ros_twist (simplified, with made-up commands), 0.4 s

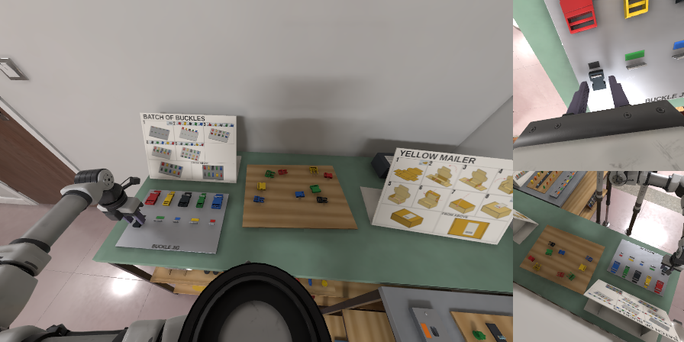R 565 443 39, -1 0 -100, -10 -100 0, 37. Base. Camera 250 -2 629, 69 -1 -73, -2 -100 0

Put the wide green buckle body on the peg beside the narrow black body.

twist: {linear: {x: 0.036, y: -0.169, z: 0.066}, angular: {x: 0.00, y: 0.00, z: 0.07}}
gripper: {position: 0.051}
cmd_vel: {linear: {x: 0.000, y: 0.000}, angular: {z: 0.000}}
